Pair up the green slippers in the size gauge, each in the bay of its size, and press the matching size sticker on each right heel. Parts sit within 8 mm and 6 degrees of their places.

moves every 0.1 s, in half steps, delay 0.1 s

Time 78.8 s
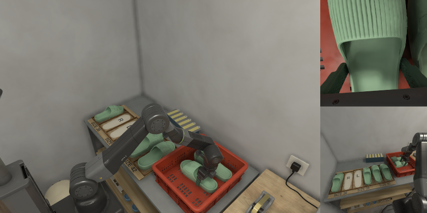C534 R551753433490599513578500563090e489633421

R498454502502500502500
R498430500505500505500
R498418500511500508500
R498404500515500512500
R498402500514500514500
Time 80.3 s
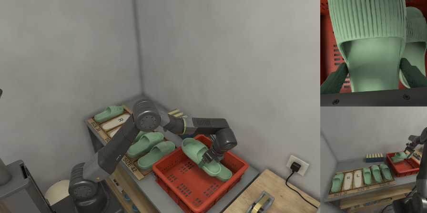C534 R551715433476592530578500562090e481622412

R436498554500518500500
R425498563500524500500
R418498568500526500500
R418496568500526500500
R418498568500524500500
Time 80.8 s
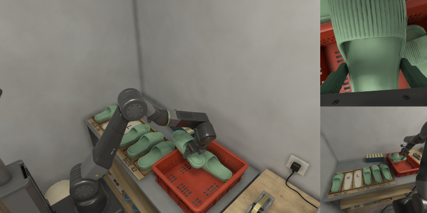C534 R533715449483592534589500545091e468612417

R418498570500524500500
R418498570502526500500
R416498568502526500500
R417498566500524500500
R418498568500524500500
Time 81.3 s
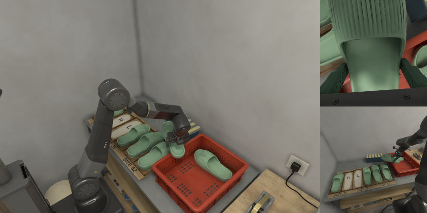C534 R512716468492592537597500522091e451603421

R420498568502526500500
R418500568502524500500
R419502566500524500500
R419502566500524500500
R418502568502524500500
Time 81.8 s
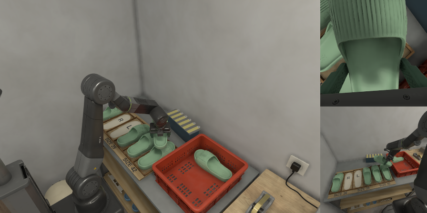C534 R491716487501593538600500499091e436598426

R420502568502524500500
R421504566502522500500
R421506566502522500500
R421506566500522500500
R419506566500522500500
